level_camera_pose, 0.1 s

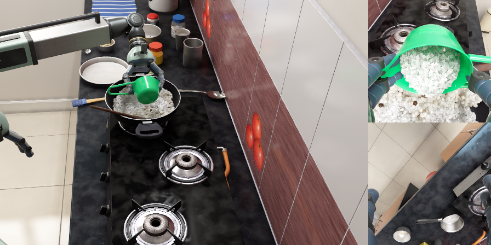R -374 719 692, 1 100 0, 60 0 80, 126, tips 0 -75 146, 12 74 147, -12 74 147. L -84 856 1207, 21 54 -81, -96 -3 -27, 77, tips 0 50 145, 12 -44 147, -12 -42 146. Camera 1122, 3 64 77, 100 -5 0
R406680423501600500560500580126t500500500i500500500m500500500 L479714552521554419404497473077t500500500i500500500m500500500

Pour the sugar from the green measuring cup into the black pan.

L479714553524542412404498473062t500486500i500513499m500512499
